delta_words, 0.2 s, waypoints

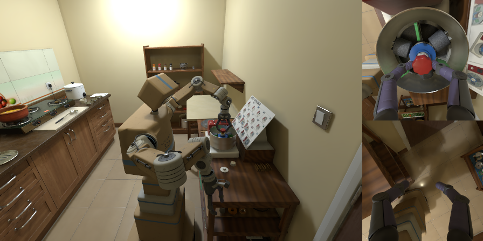R 143 680 522, 28 94 -19, -55 0 -83, 57, tips 0 -37 146, 0 37 146. L 298 633 1137, 0 100 1, 99 0 -17, 32, tips 0 24 145, 0 -25 146. Base. Camera 822, -2 43 90, 100 4 0

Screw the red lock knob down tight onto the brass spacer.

R right 0 tipaway 0 open 1t500499500i500500500 L near 1 cw 54 close 15t500474489i500537482 B500500500
